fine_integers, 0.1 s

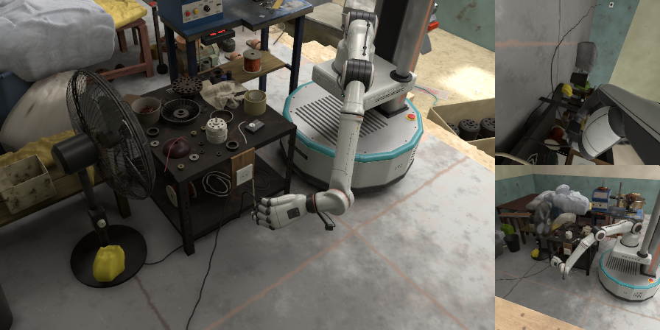R 700 265 262, 18 -88 -45, 98 18 3, 12, tips 22 42 176, 23 87 178, 9 64 89, -15 61 79, -31 59 73. Camera 1324 1106 1447, -41 -61 -68, -84 55 1
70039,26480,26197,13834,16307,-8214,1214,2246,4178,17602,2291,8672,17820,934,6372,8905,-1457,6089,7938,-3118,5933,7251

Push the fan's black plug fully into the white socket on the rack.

70884,25145,28158,13408,15023,-9383,17,2660,8071,16098,2914,4816,16071,931,6374,8896,-1448,6058,7957,-3052,5923,7267
